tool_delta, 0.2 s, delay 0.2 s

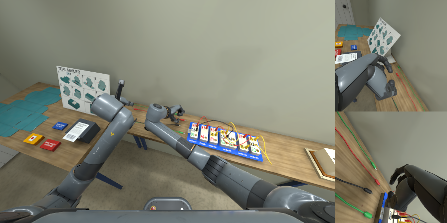R 79 545 437, 58 81 -9, 37 -16 91, 10, tips 17 28 107, 26 65 109, 6 44 75, -13 40 66. L -201 392 416, 41 70 59, 89 -16 -43, 9, tips 17 -28 107, 26 -65 109, 6 -43 75, -13 -41 67. Base. Head 0 48. Camera 621, 0 74 67, 100 0 0

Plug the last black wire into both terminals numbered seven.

R531490542491480496500t500500500i500500500m500500499r500500500 L500500500t500500500i500500500m500500500r500500500 B500500500
